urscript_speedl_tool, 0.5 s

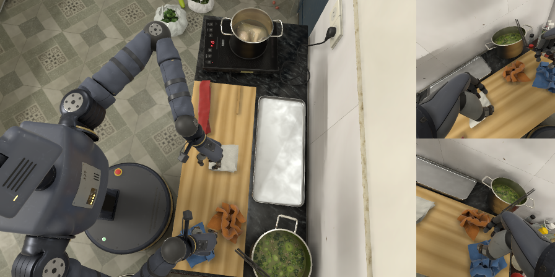R -3 1098 5, -9 94 32, 97 15 -19, 17, tips 15 25 124, 15 69 125, 6 44 74, -10 40 66, -21 39 60. L 9 1049 234, -15 96 -23, -96 -9 25, 17, tips 15 -24 125, 15 -70 125, 6 -44 74, -10 -40 66, -22 -39 59. Base. Camera 2007, 1 95 31, 100 -1 0

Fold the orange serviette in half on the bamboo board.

speedl(in_tool([0.015, 0.018, 0.111, -0.06, 0.14, 0.64]), a=5) # right
rq_move(209) # right
set_thumb([0.000, 0.000, 0.000]) # right
set_index([0.000, 0.000, 0.000]) # right
set_middle([0.000, 0.000, 0.000]) # right
set_ring([0.000, 0.000, 0.000]) # right
set_little([0.000, 0.000, 0.000]) # right
speedl(in_tool([-0.002, 0.000, 0.000, 0.00, 0.00, 0.00]), a=5) # left
rq_move(209) # left
set_thumb([0.000, 0.000, 0.000]) # left
set_index([0.000, 0.000, 0.000]) # left
set_middle([0.000, 0.000, 0.000]) # left
set_ring([0.000, 0.000, 0.000]) # left
set_little([0.000, 0.000, 0.000]) # left
set_base([0.000, 0.000, 0.000])
